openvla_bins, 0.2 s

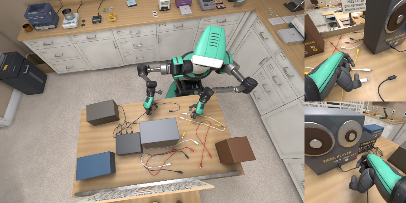R 10 81 1065, 40 67 63, -68 68 -29, 15, tips 18 26 106, 17 68 107, 6 43 74, -10 40 66, -21 39 59. L 301 92 1084, -48 37 80, -4 -92 40, 14, tips 17 -26 106, 17 -68 108, 6 -43 74, -10 -40 66, -22 -39 59. Base. Camera 1110, -5 -42 -90

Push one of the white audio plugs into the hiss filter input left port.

127 127 128 128 128 128 40 128 128 128 128 128 128 128 128 128 128 128 128 128 128 128 108 143 146 128 132 132 37 128 128 128 128 128 128 128 128 128 128 128 128 128 128 128 128 128 128
